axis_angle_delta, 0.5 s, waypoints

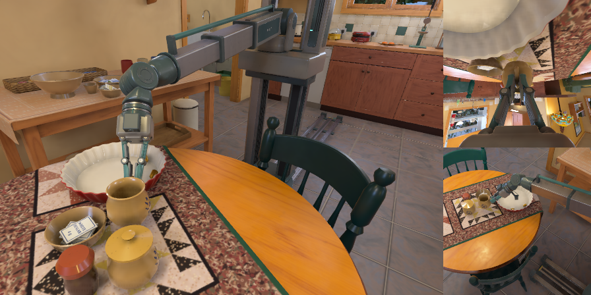R 1009 145 844, 53 45 -72, -65 76 0, 7. Camera 1272 537 1155, -74 -49 -47, -57 82 4

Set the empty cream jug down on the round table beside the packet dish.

position: 0.2 0.2 -3.5; rotation: -0.30 -0.02 -0.95 0.4; gripper: 0.0
